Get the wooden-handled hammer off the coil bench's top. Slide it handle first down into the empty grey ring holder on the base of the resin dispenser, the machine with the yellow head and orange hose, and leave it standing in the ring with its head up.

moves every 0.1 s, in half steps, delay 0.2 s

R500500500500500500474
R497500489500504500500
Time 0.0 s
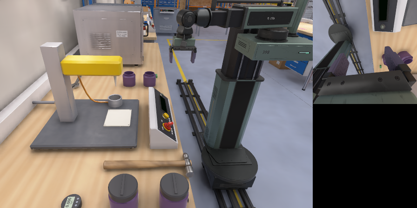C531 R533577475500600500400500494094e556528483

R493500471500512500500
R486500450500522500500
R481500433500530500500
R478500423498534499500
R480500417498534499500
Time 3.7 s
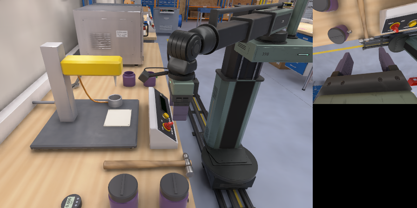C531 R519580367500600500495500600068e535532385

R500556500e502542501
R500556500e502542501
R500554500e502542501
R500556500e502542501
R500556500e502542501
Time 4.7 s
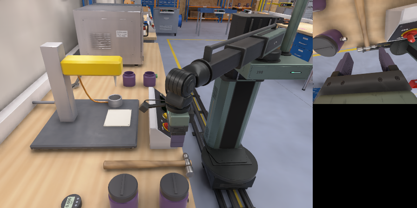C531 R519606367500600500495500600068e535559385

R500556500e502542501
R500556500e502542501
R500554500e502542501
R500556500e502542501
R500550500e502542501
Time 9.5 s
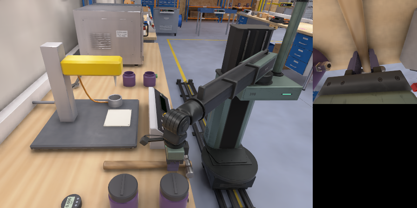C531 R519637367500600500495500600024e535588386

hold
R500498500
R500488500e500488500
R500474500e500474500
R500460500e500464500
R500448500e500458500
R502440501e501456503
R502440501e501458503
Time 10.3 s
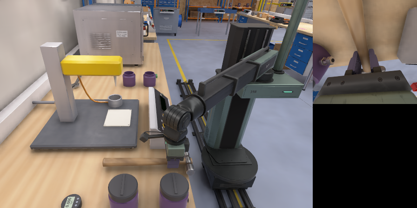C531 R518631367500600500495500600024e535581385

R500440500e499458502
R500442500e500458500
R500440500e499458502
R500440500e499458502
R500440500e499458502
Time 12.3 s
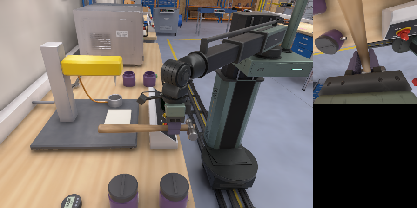C531 R516599374507600493502507600024e531551395

R486488561478518477500
R490486558480518478500
R490482553480518478500
R491480552478518477500
R491476552477518479500
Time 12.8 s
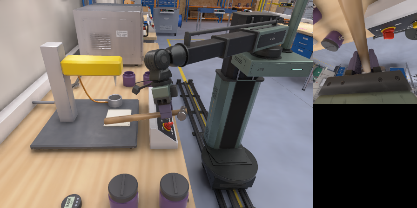C531 R513596390525592470523524594024e521551419

R490472549477518479500
R491470547477518479500
R489468546475518478500
R489466546475516478500
R486464547477516479500
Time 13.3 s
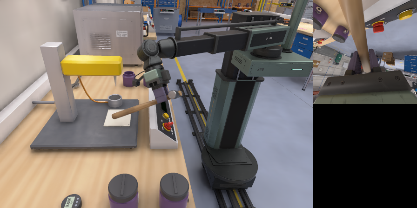C531 R510588403535576445546537581024e515551442

R486460547477518479500
R484458548475518480500
R481456549475516480500
R477454549475516480500
R473454551477516479500
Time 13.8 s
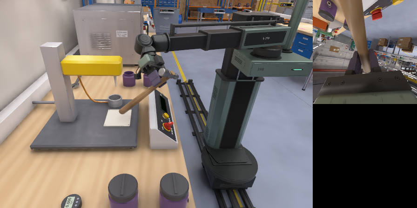C531 R505577417538553424566542562024e510551463

R472454553477516479500
R467452555475518480500
R461452556477518479500
R456452558478516477500
R446454560478518477500
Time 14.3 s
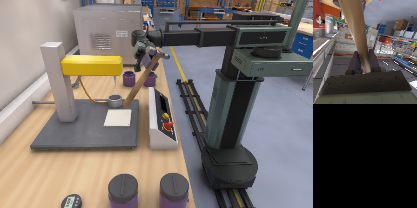C531 R496564432532527409583538541024e505551482

R437458559481520476500
R425464556485518476500
R417472551488518476500
R407482543495518475500
R405492534500518475500
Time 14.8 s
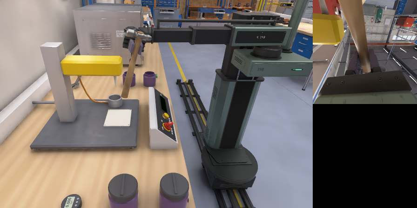C531 R479555447521507402595523522024e496551496

R412500521504516480500
R425504513506512485500
R447506506506508489500
R465506502506506494500
R485502499
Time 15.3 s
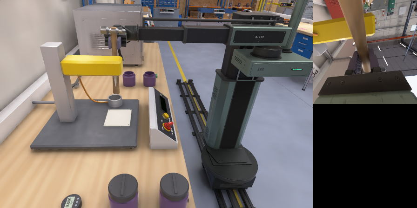C531 R455554454507506400600502508024e476551505

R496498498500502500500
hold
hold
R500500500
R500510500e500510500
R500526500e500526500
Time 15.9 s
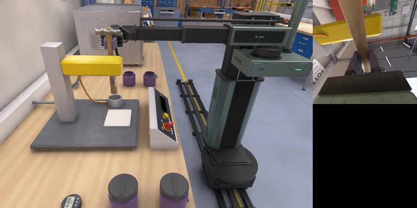C531 R452555454506507400600501506024e475551505

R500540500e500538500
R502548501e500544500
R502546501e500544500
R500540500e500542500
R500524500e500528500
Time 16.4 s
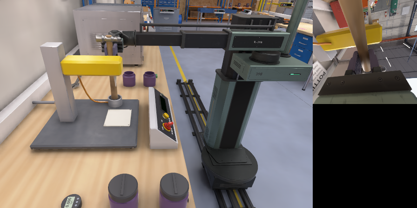C531 R452563454506507400600501506024e475559505

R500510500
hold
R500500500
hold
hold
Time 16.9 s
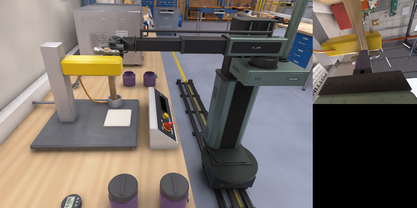C531 R452568454506507400600501506000e475565505

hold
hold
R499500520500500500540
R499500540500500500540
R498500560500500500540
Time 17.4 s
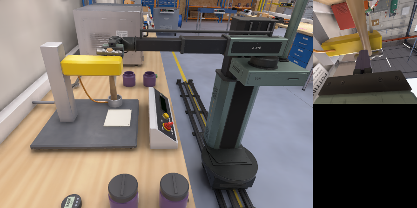C531 R452568454506507400600501506000e474565506

R497500571500500500540
R496500568500500500540
R497500557500500500540
R497500539500500500540
R499500524500500500532
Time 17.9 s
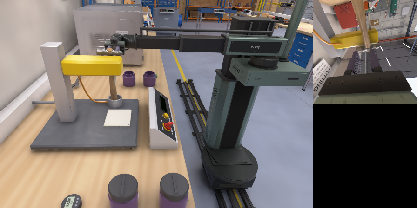C531 R452568470505507400600501505033e474565519

R500502513
hold
R500500500
hold
hold
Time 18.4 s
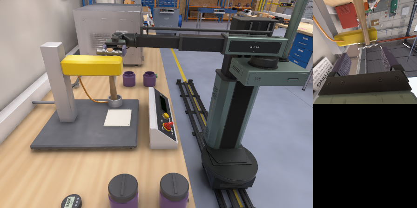C531 R451568477505507400600501505080e474565525

hold
hold
hold
hold
hold
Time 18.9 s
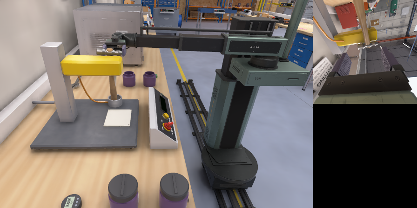C531 R451568476505507400600501505080e474565524

hold
hold
hold
hold
hold
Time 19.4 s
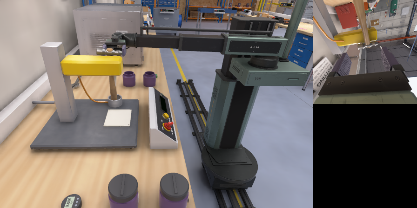C531 R451568476505507400600501505080e474565524

done
